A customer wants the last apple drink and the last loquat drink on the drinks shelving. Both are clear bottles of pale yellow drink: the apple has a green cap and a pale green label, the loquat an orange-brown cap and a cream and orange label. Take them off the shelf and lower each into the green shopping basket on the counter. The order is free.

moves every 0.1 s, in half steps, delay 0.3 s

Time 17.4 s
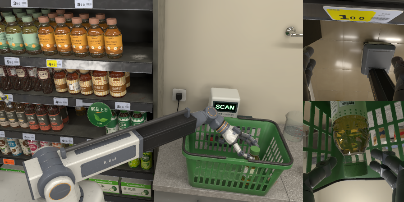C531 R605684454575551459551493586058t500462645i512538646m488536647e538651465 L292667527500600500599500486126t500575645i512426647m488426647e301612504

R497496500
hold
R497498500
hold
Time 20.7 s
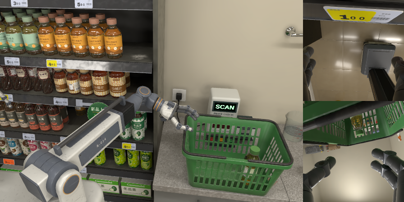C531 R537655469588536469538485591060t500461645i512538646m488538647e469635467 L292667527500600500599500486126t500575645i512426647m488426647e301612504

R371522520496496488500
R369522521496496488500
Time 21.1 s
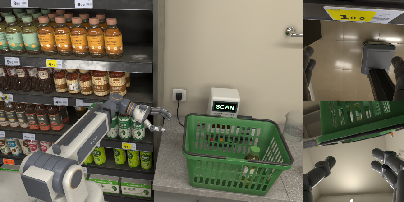C531 R509660474592527472532485593060t500461645i512538646m488538647e444643466 L292667527500600500599500486126t500575645i512426647m488426647e301612504

R370522516499488488500
R369522514499484488500
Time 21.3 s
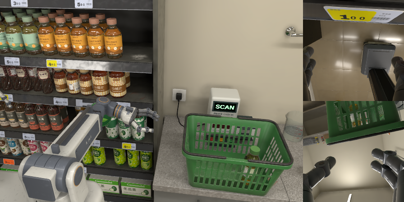C531 R495662476594522474530484594060t500461645i512538646m488538647e433647467 L292667527500600500599500486126t500575645i512426647m488426647e301612504

R371524513500480490500
R372524512500476490500
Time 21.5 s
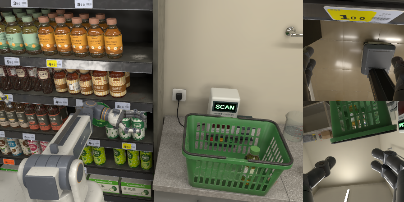C531 R480664478596517477526484595060t500461645i512538646m488538647e421651467 L292667527500600500599500486126t500575645i512426647m488426647e301612504

R372524512500472490500
R372526512501466492500
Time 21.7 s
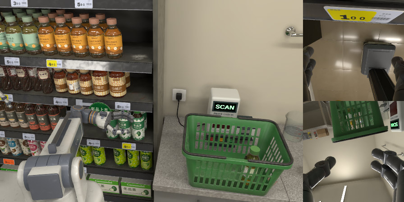C531 R466666480598512483519484597060t500461645i512538646m488538647e410654465 L292667527500600500599500486126t500575645i512426647m488426647e301612504

R372530514501460494500
R375532522501454494500
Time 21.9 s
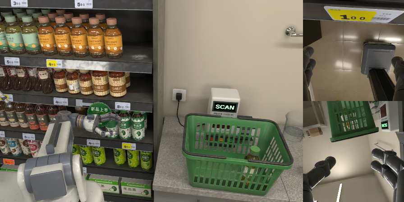C531 R453669481599508492509483598060t500461645i512538646m488538647e399658462 L292667527500600500599500486126t500575645i512426647m488426647e301612504

R379534531501452494500
R393536543501452494500
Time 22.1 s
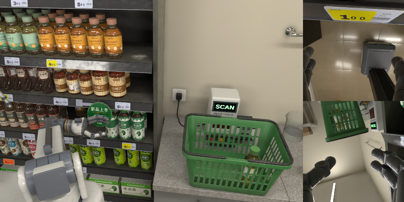C531 R439672483600505504497483598060t500461645i512538646m488538647e388662458 L292667527500600500599500486126t500575645i512426647m488426647e301612504

R408536557502454496500
R421538575500454497500
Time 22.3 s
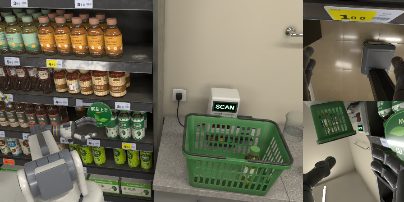C531 R429674485599503516484483597060t500461645i512538646m488538647e378666452 L292667527500600500599500486126t500575645i512426647m488426647e301612504

R430536591499452496500
R446530599501452494500
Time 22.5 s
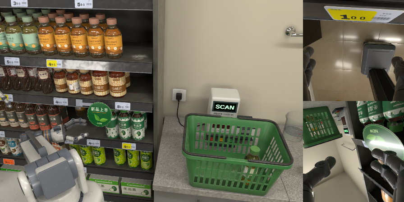C531 R413679490593500538463483591060t500461645i512538646m488538647e371670448 L292667527500600500599500486126t500575645i512426647m488426647e301612504

R460524604502454493500
R472518614504450492500
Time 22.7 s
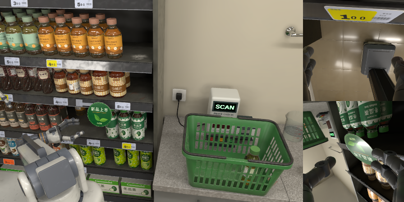C531 R405683498585498552448483584060t500461645i512538646m488538647e368674448 L292667527500600500599500486126t500575645i512426647m488426647e301612504

R482510625505446489500
R490502629506444488500
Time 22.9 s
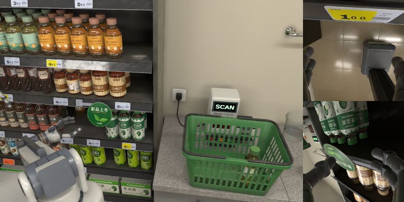C531 R398686509575496566434484574060t500461645i512538646m488538647e367678451 L292667527500600500599500486126t500575645i512426647m488426647e301612504

R491492630506442488500
R491484630505444489500
